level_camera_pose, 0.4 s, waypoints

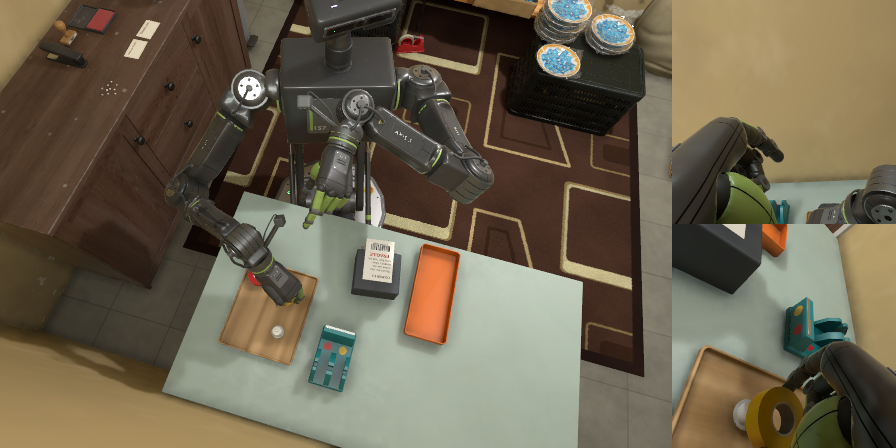R -93 1003 214, -9 99 -13, 83 0 -56, 35, tips 15 11 124, 15 77 125, 7 45 62, -10 42 56, -22 42 50. L -36 725 328, -49 76 -43, -12 43 89, 49, tips 15 -3 124, 15 -90 125, 6 -44 74, -10 -41 66, -21 -39 60. Base. Camera 1065, 3 93 38, 100 -4 0
R477751304491599487583500444035t500500500i500500500m500500500r500500500l500500500 L491681332451576457488543589049t500500500i500500500m500500500r500500500l500500500 B500500500

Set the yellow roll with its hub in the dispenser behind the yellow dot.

R479755305491599488583500444019t501522497i502479496l501499501 L491682332452576456489545589048
